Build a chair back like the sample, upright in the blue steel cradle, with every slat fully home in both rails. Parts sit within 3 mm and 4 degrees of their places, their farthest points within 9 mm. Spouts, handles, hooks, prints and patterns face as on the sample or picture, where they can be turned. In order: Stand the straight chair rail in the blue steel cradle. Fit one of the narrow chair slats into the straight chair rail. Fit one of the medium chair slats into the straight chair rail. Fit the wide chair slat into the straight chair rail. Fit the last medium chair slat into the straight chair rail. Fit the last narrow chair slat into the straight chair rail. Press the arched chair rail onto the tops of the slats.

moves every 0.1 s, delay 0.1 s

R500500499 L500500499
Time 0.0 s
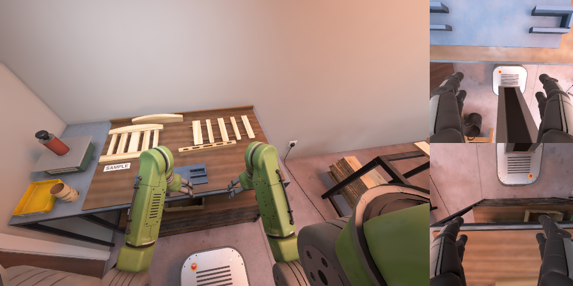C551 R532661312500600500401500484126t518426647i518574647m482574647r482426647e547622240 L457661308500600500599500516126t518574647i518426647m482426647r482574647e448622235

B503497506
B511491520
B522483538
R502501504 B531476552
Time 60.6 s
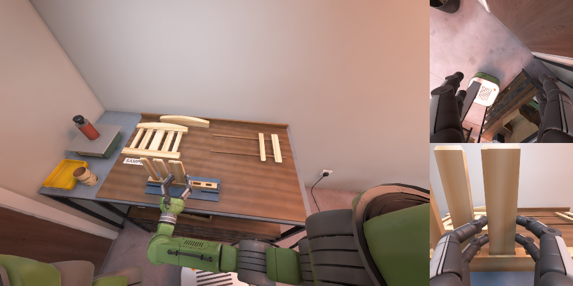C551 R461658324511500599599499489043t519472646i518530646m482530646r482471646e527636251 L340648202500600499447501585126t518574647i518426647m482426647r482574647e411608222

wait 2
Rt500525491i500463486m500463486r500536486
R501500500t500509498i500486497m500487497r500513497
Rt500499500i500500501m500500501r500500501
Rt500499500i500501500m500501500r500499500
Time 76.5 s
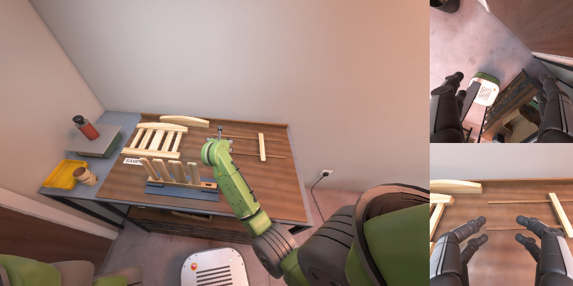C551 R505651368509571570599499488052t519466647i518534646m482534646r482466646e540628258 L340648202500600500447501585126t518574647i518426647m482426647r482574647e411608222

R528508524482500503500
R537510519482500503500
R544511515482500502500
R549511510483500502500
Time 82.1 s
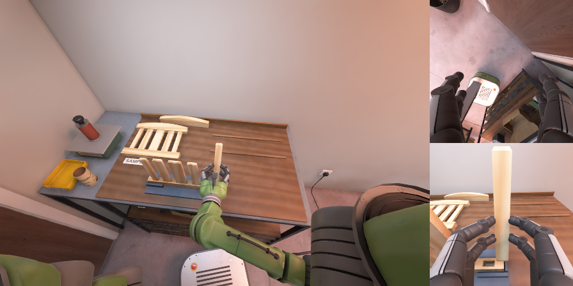C551 R499645326510534593599500489019t519484646i518519646m482519646r482483645e565629241 L340648202500600500447501585126t518574647i518426647m482426647r482574647e410608222

R483505489519500497500
R485508493517500498500
R488510496514500498500
R493509498510500499500
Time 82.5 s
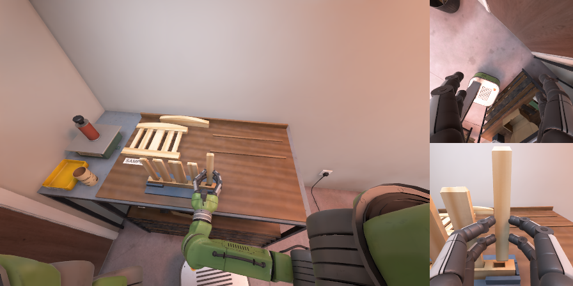C551 R492646321511509599599500489019t519484646i518519646m482519646r482483645e562633246 L340648202500600500447501585126t518574647i518426647m482426647r482574647e410608222

R496506499506500500500
R499503499503500500500
hold
hold
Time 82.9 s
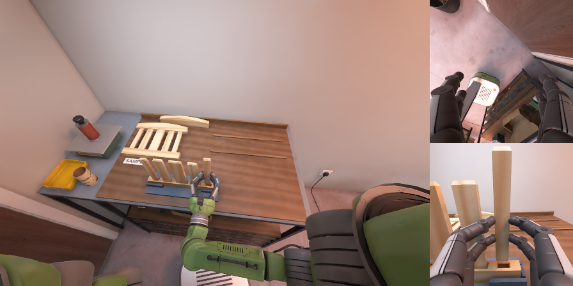C551 R490648321511500599599500489019t519484646i518519646m482519646r482483645e558636247 L340648202500600500447501585126t518574647i518426647m482426647r482574647e411608222

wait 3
R502500501
hold
hold
R501500500
hold
R501501500
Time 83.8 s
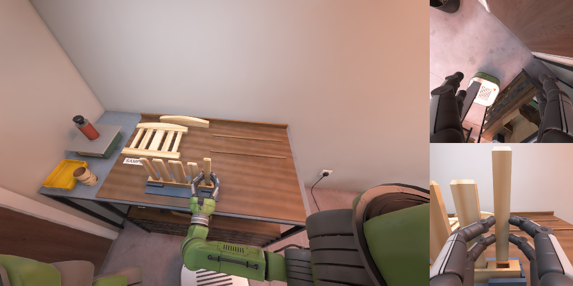C551 R490648321511500599599500489019t519484646i518519646m482519646r482483645e559636246 L340648202500600500447501585126t518574647i518426647m482426647r482574647e410608222

R501504500501500499500
R501507501501500498500
R500508501
R500508500t499532481r500541474
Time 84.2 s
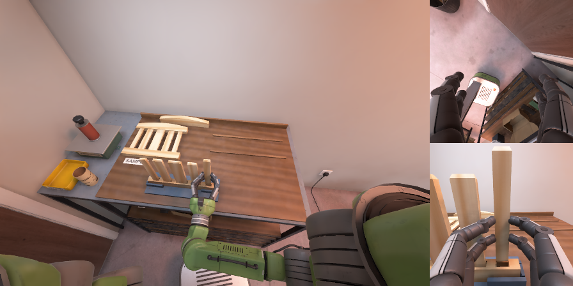C551 R491651321511499599599498489019t519484646i518519646m482519646r482483645e558636246 L340648202500600500447501585126t518574647i518426647m482426647r482574647e410608222

R501510500500499500500
R502512500
R502514500
R501516500499500500500
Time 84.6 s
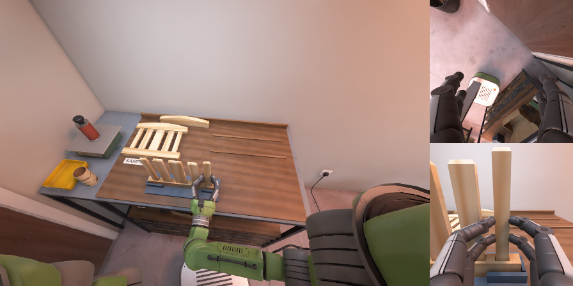C551 R490655321510498599599498489019t518484646i518519646m482519646r482484645e558637247 L340648202500600500447501585126t518574647i518426647m482426647r482574647e410608222

R502519501
R502517502
R502513502
R503511502t500531482r500541473
